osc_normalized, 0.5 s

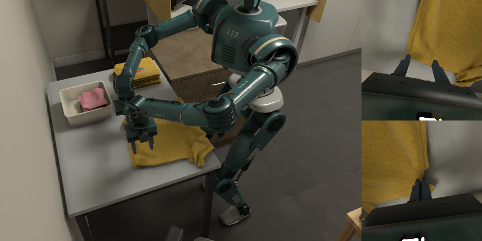R 510 -44 45, 0 -1 -100, 100 -6 0, 4. L 512 145 76, 0 -1 -100, -100 1 0, 55. Base. Camera 694 967 988, -28 -68 -68, -92 38 0

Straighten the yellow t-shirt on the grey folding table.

[0.000, 0.000, 0.000, 0.000, 0.000, 0.000, 0.95, 0.090, -0.077, -0.177, -0.006, -0.012, -0.049, 0.00, 0.000, 0.000, 0.000]
